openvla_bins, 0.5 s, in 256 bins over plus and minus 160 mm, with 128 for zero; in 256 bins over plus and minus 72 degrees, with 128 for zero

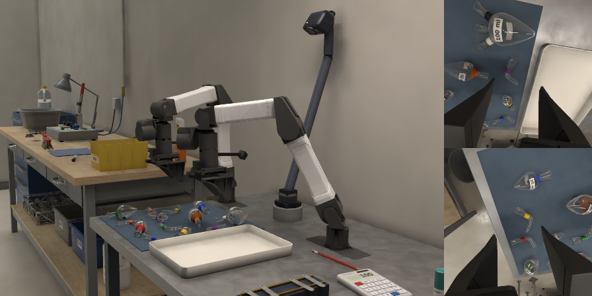R -161 104 1766, 3 99 15, 50 11 -86, 75. L 3 143 1535, 3 99 11, 48 8 -88, 75. Camera 1331, 1 -99 -14

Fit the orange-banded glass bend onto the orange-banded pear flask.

125 127 126 128 122 127 111 129 129 127 129 134 129 126
